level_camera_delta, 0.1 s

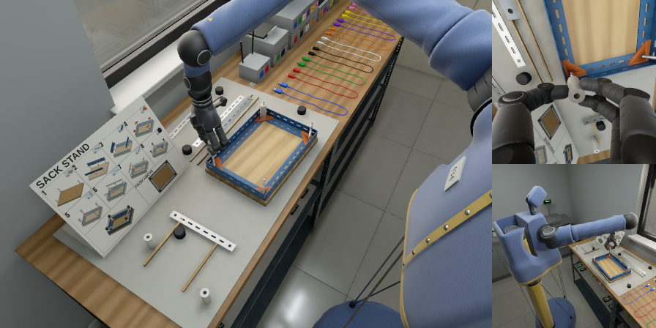R -132 852 784, 5 100 -6, 62 -8 -78, 13, tips 0 -19 158, 15 18 160, -15 16 160. Base. Camera 987, -2 77 64, 100 2 0

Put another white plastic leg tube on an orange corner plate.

R500524499500500500487t500508496i500491495m500494497 B500500500
